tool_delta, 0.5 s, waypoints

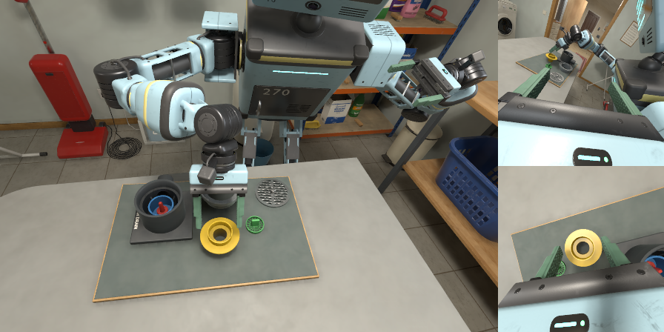R -25 481 279, 4 87 -50, -100 0 -8, 74. L 436 311 604, -95 7 -32, -32 -26 91, 110. Base. Camera 590, 6 73 68, 100 -8 0

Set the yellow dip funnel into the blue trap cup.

R482499535500500500500 L500500500 B500500500
